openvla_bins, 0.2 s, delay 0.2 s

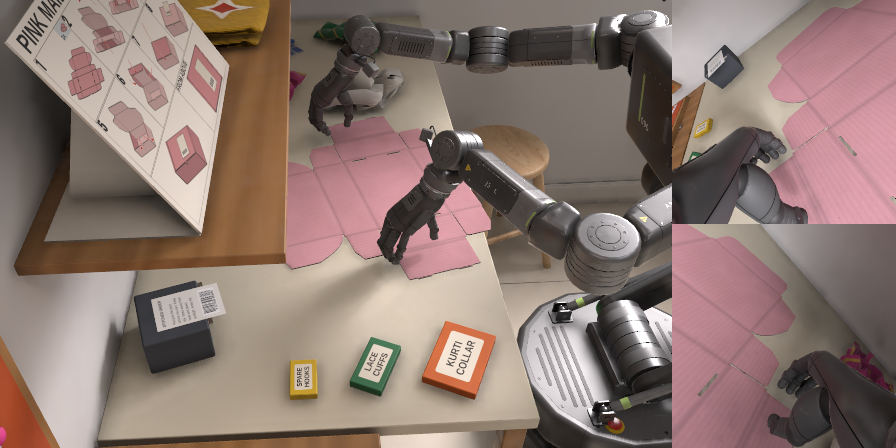R 1 -231 1634, 20 70 69, -93 34 -9, 35, tips 15 22 124, 21 72 125, 4 72 125, -12 72 122, -28 74 109. L 146 35 1342, 20 70 69, 94 -34 8, 75, tips 15 -2 125, 21 -92 126, 4 -92 125, -12 -93 122, -28 -94 108. Base. Camera 1750, -2 -75 -66

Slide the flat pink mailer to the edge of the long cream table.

128 128 128 128 128 128 92 128 128 128 128 128 128 128 128 128 128 128 128 128 128 128 128 128 128 128 128 128 199 128 128 128 128 128 128 128 128 128 128 128 128 128 128 128 128 128 128
